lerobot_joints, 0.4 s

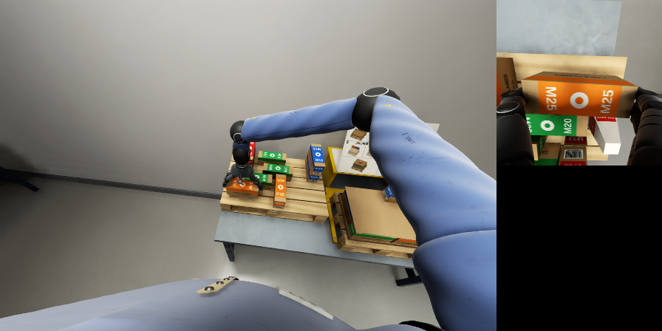R joints 84 5 -111 95 -69 -8 87, 644 149 200, 1 0 -100, -4 100 0, 152, tips 0 -99 172, 15 99 173, -15 99 173. Torso joints 903. Base. Camera 135 14 994, 63 13 -77, 20 -98 0
{"j1.pos": 84.1, "j2.pos": 4.9, "j3.pos": -111.2, "j4.pos": 94.9, "j5.pos": -68.8, "j6.pos": -8.4, "j7.pos": 87.3, "grip.pos": 100, "thumb_x.pos": 0.0, "thumb_y.pos": -99.4, "thumb_z.pos": 172.0, "index_x.pos": 15.2, "index_y.pos": 98.6, "index_z.pos": 172.7, "middle_x.pos": -15.2, "middle_y.pos": 98.7, "middle_z.pos": 172.8, "t1.pos": 903.2, "forward.pos": 0.0, "left.pos": 0.0, "turn_left.pos": 0.0}

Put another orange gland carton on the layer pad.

{"j1.pos": 88.9, "j2.pos": 12.8, "j3.pos": -109.6, "j4.pos": 102.9, "j5.pos": -70.8, "j6.pos": -6.0, "j7.pos": 87.2, "grip.pos": 100, "thumb_x.pos": 0.0, "thumb_y.pos": -83.8, "thumb_z.pos": 178.8, "index_x.pos": 15.2, "index_y.pos": 85.8, "index_z.pos": 178.1, "middle_x.pos": -15.2, "middle_y.pos": 86.6, "middle_z.pos": 177.8, "t1.pos": 902.8, "forward.pos": 0.0, "left.pos": 0.0, "turn_left.pos": 0.0}
